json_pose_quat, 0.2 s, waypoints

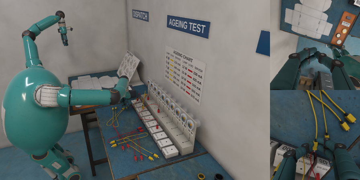R 565 -91 40, 5 1 -100, -25 97 0, 6, tips 0 -11 145, 12 12 146, -12 12 146. L 330 511 467, 0 0 -100, 0 -100 0, 0, tips 0 6 145, 12 -3 146, -12 -3 146. Base. Camera -40 -1202 824, 47 76 -45, 84 -54 -3
{"right": {"position": [0.565, -0.091, 0.040], "rotation": [0.026, -0.127, 0.992, 0.004], "gripper": 0.006, "thumb": [0.000, -0.011, 0.145], "index": [0.012, 0.012, 0.146], "middle": [-0.012, 0.012, 0.146]}, "left": {"position": [0.330, 0.511, 0.467], "rotation": [0.000, -1.000, -0.001, -0.001], "gripper": 0.000, "thumb": [0.000, 0.006, 0.145], "index": [0.012, -0.003, 0.146], "middle": [-0.012, -0.003, 0.146]}, "base": [0.000, 0.000, 0.000]}

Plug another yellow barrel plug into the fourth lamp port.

{"right": {"position": [0.563, -0.092, 0.055], "rotation": [0.038, -0.127, 0.991, 0.013], "gripper": 0.000, "thumb": [0.000, -0.002, 0.140], "index": [0.012, 0.005, 0.143], "middle": [-0.012, 0.003, 0.143]}, "left": {"thumb": [0.000, 0.004, 0.144], "index": [0.012, -0.002, 0.146], "middle": [-0.012, -0.002, 0.146]}}
